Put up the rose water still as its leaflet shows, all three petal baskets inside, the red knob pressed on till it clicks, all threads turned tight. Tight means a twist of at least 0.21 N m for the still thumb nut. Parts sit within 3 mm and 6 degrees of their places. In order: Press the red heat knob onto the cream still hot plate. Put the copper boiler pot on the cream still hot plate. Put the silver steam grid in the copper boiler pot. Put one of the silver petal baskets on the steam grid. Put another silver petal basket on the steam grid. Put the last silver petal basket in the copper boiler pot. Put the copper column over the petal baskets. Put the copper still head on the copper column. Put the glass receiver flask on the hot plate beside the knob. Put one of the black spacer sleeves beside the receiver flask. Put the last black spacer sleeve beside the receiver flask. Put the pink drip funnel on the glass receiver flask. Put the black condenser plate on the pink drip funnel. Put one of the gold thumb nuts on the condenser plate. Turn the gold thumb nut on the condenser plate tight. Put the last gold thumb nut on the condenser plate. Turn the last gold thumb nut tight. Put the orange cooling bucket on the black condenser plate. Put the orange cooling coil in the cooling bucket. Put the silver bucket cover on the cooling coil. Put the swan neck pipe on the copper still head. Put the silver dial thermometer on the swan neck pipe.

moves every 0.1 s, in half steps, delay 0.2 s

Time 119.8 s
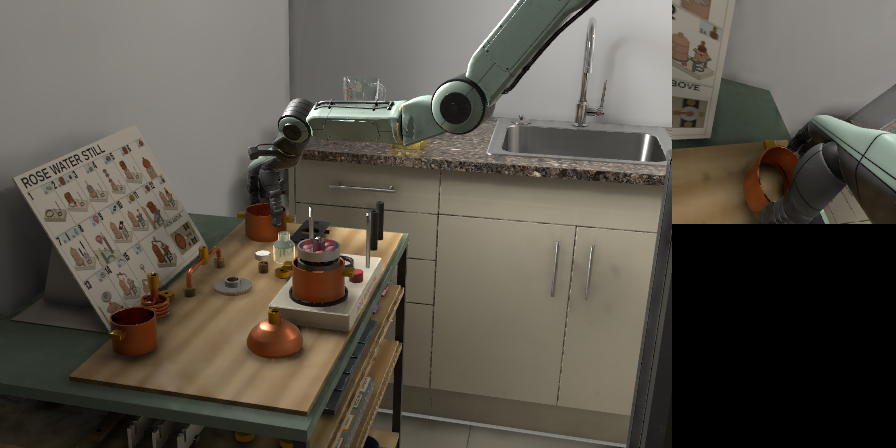C520 R463642682499600502451498587056t520504649i519608650m508551586r487548576e558569620

Rm500500496r500501497
Ri504460495m500500496r500501497
R499498498
R501488497m500501497r500501497
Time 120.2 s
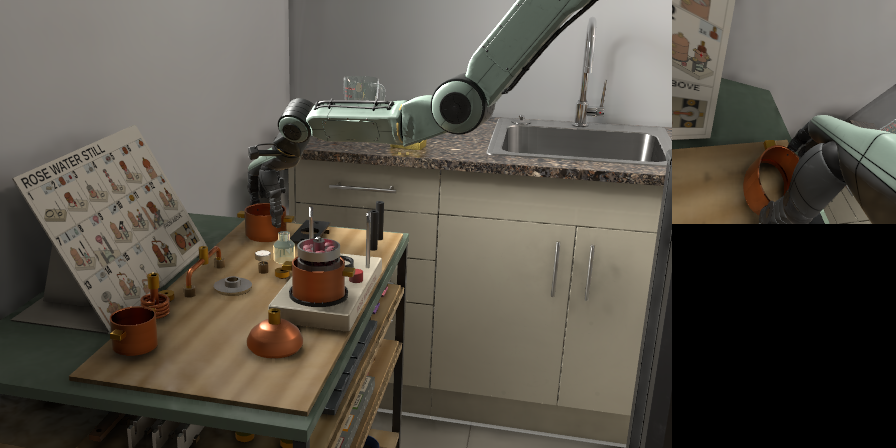C520 R463642682499600502451498587056t520504649i519608650m508552581r487549572e558569620

R501474493
R501458476
R502450456m500502498r500502498
R502446435
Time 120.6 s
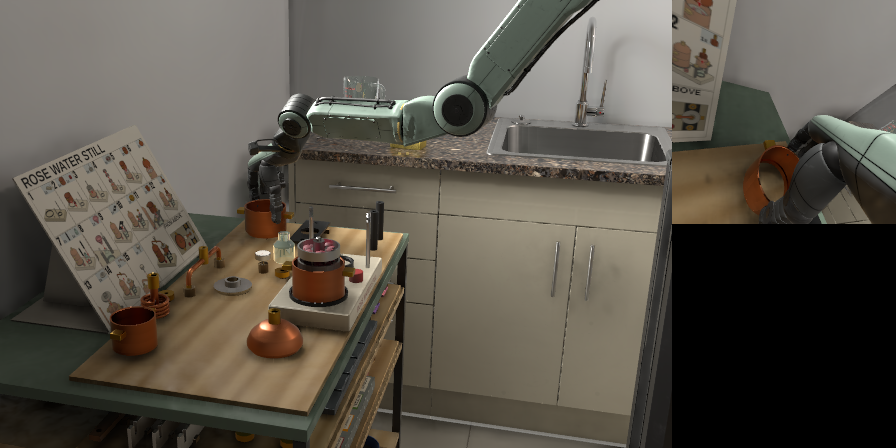C520 R463638680499600502451498587057t520504649i519608650m508553577r486550569e559570620

R501448418
R498450408
R497454406
R501456405
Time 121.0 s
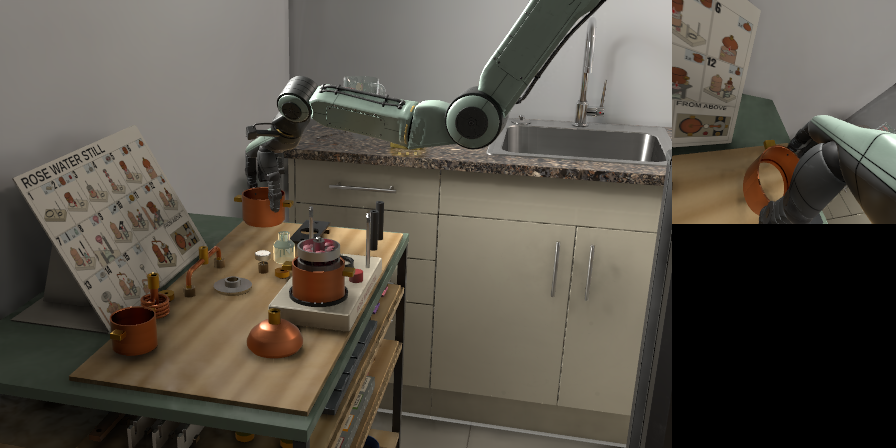C520 R463628668499600502451498587058t520504649i519607650m508554575r486552567e564574613

R502458402
R506460403
R512464402
R521466403
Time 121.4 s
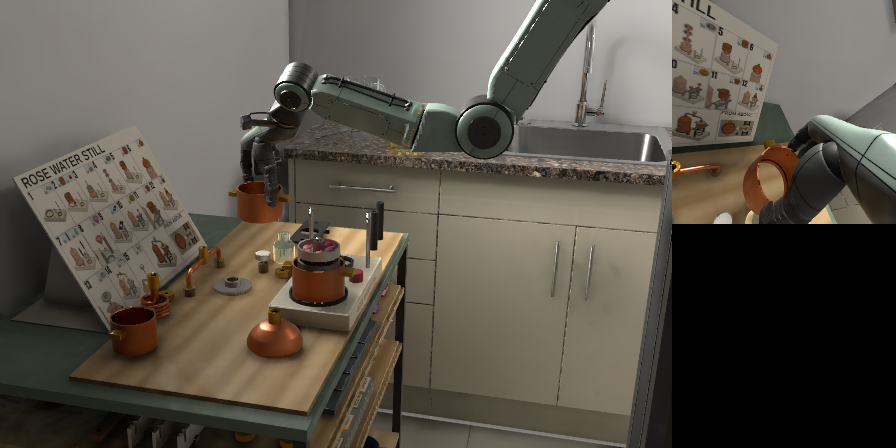C520 R463617644499600502451497587058t520504649i519607650m508554575r486552567e566576605

R528466404t500540495
R535468406
R541468410
R548472412
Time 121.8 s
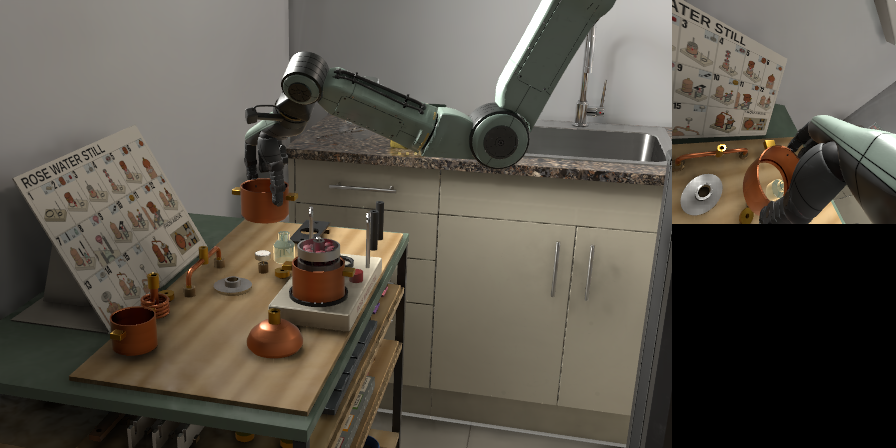C520 R467611625499600502451497587058t520504649i519607650m508554575r486552567e570578597

R554476414
R558480414
R557482417t503540496
R554490426
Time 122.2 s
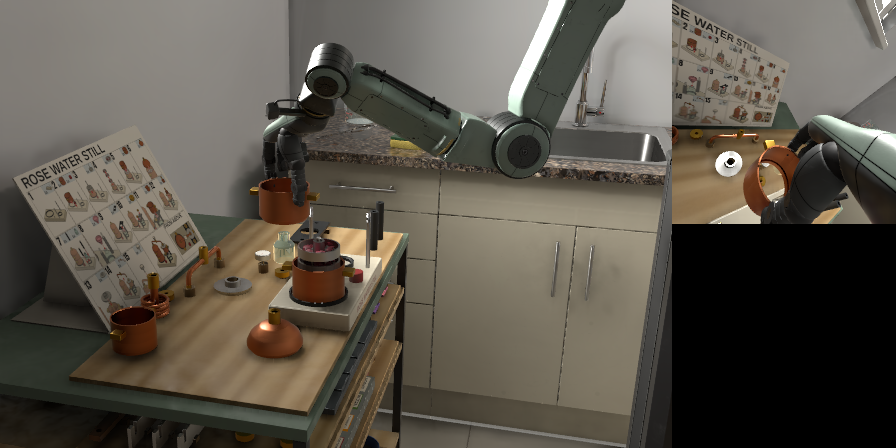C520 R479604604498600502451497587057t518504649i519607650m508554575r486552567e576581591

R547496434
R537504446
R526512457
R516518474
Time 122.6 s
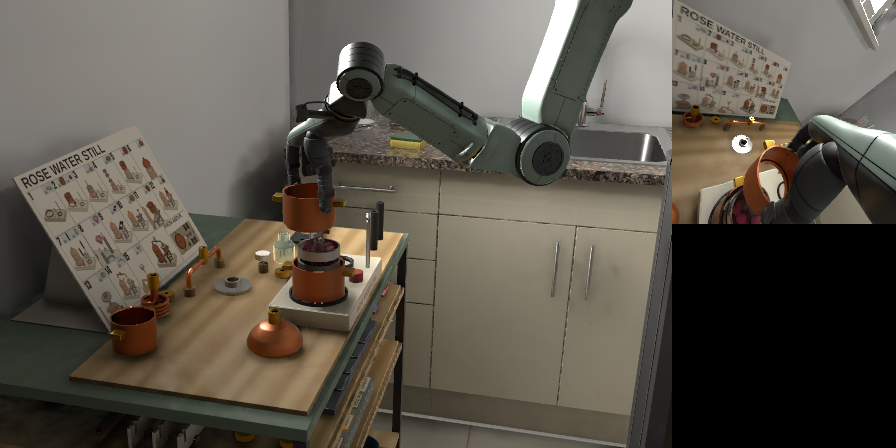C520 R489602589498600502451497587057t518504649i519607650m508554575r486552567e583583587

R506516489
R500512496
R499510498
R500506500
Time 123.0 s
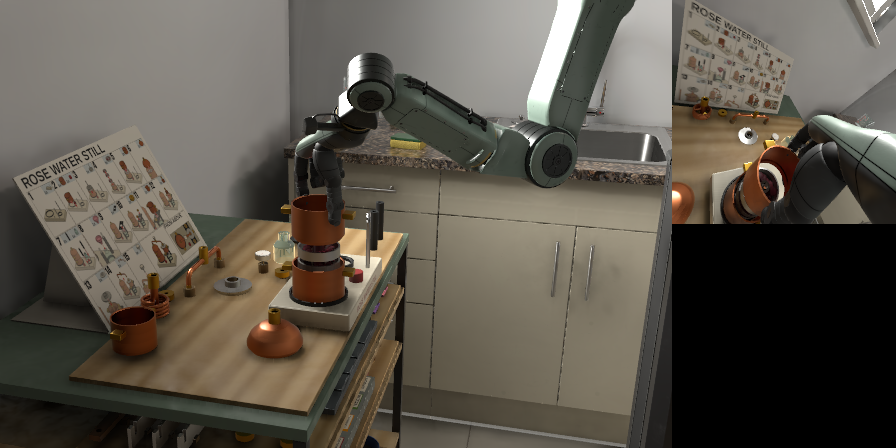C520 R493606583499600502451498587057t518504649i519607650m508554575r486552567e586583586

hold
R500500500
hold
hold
Rt504540496
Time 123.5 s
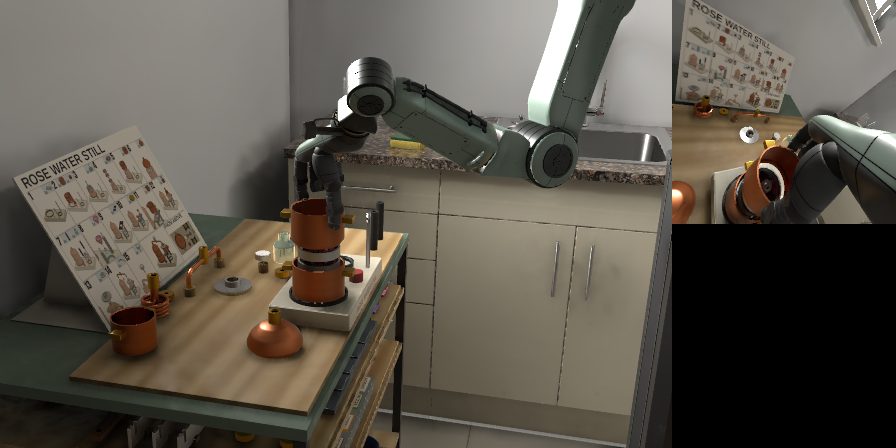C520 R493608583499600502451498587057t518504649i519607650m508554575r486552567e586584586

hold
R503502501
R503508501498500501500
R503508501
R503508501
